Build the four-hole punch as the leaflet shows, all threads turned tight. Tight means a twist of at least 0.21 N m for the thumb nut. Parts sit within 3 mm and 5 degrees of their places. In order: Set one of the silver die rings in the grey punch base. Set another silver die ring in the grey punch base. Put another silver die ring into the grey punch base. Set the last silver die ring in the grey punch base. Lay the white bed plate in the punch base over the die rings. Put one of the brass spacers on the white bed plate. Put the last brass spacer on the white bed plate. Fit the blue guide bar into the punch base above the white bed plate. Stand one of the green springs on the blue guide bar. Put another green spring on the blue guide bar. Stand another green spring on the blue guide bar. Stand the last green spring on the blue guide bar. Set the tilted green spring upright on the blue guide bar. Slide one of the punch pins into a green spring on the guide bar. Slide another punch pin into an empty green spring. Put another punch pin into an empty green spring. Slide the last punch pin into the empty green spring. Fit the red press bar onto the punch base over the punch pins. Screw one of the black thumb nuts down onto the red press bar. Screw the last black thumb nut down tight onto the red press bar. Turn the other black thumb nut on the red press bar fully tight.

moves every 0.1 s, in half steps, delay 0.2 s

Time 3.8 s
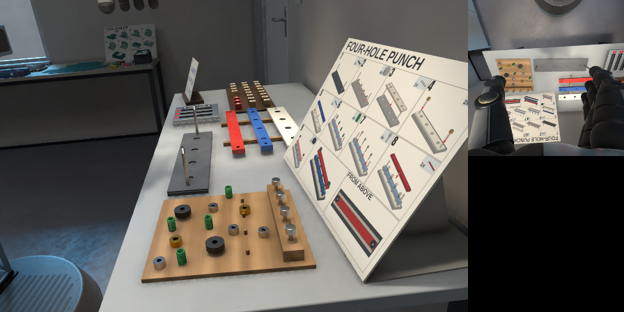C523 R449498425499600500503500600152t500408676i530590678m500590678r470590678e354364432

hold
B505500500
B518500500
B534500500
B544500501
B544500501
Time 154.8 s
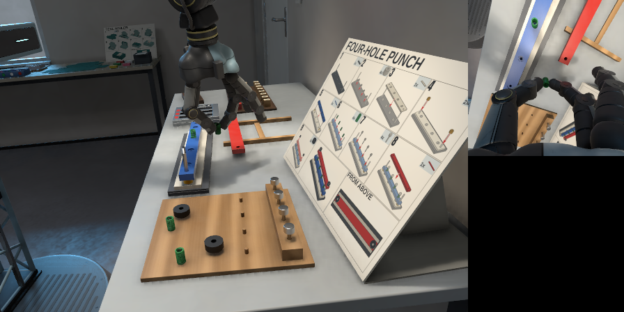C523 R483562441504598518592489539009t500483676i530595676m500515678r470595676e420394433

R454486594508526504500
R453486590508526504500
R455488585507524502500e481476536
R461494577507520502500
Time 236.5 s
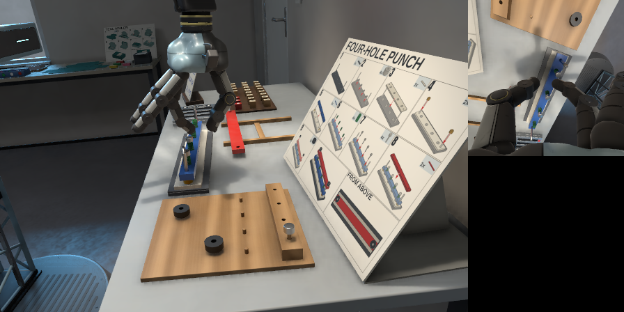C523 R479557418492600497405492468023t500476676i530625657m500522678r470624657e430418499

R554494405500500500500
R553498403498500501500
R552504404
R552510406500500500500
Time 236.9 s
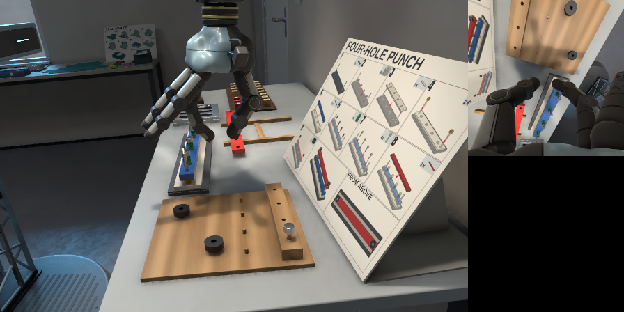C523 R491554398490599497406490468023t500476676i530625657m500522678r470624657e439426484

R552514406e533552417
R552520406e529558418
R552522410
R548522413
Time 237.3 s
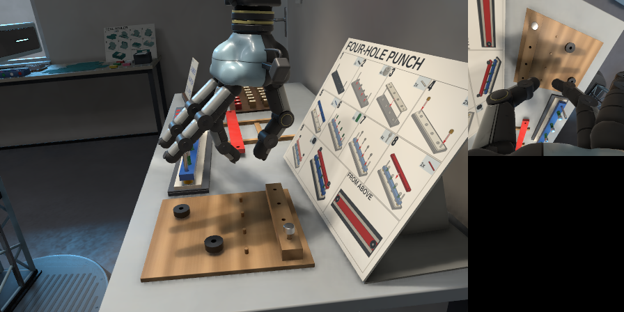C523 R502557377489599497406489468023t500476676i530625657m500522678r470624657e447436466

R542524424
R534528440
R522534465
R510538486
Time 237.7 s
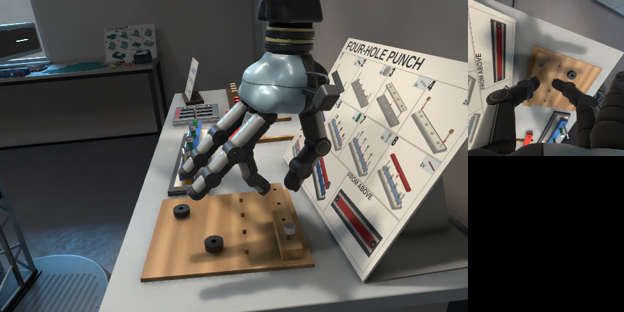C523 R512562360489599497406488468023t500476676i530625657m500522678r470624657e452449447

R501530497
R500518500
hold
R501504502
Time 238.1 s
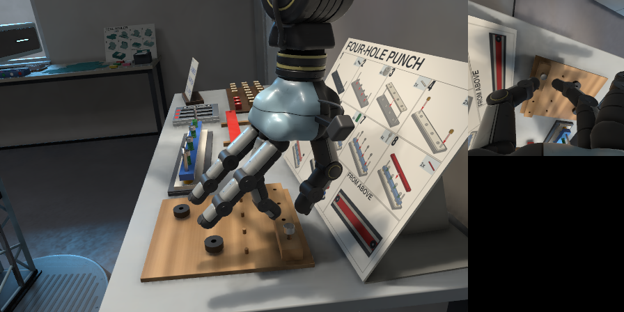C523 R514569357490599497406489468023t500476676i530625657m500522678r470624657e453455441

hold
hold
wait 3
R500512500
R501522502e503518503
